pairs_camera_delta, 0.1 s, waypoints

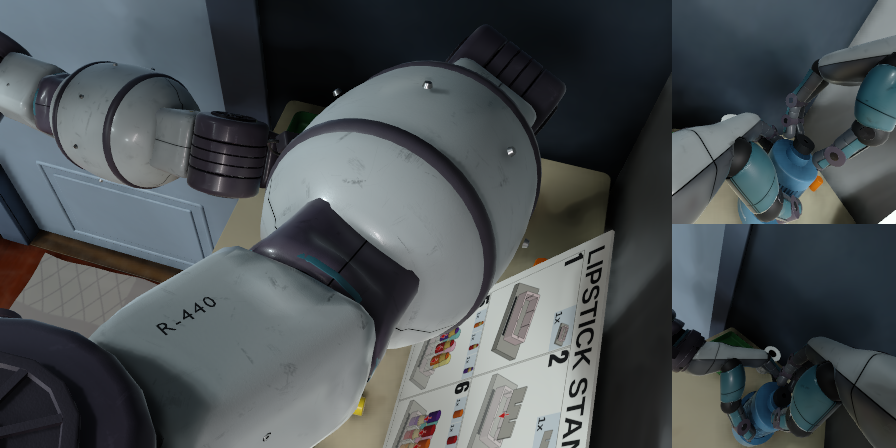R 119 -65 799, -1 58 81, 17 -80 58, 35, tips 21 30 153, 34 85 155, 9 86 155. L 113 -24 862, 75 64 19, -49 72 -50, 73, tips 22 -12 153, 34 -105 155, 9 -105 154. Base. Camera 785, 0 -57 -82

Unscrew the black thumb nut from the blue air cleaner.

R: position x=+0 y=-1 z=-1 rotation rx=+0.7 ry=+12.7 rz=+17.4 grip=+1 thumb thumb_x=+0 thumb_y=-1 thumb_z=+0 middle middle_x=+0 middle_y=+0 middle_z=+0 | L: position x=+0 y=+0 z=+0 rotation rx=+0.5 ry=+0.1 rz=+0.0 grip=-14 thumb thumb_x=-1 thumb_y=-21 thumb_z=-2 index index_x=-1 index_y=+10 index_z=-1 middle middle_x=+0 middle_y=+13 middle_z=-2 | base forward=+0 left=+0 turn_left=+0.0
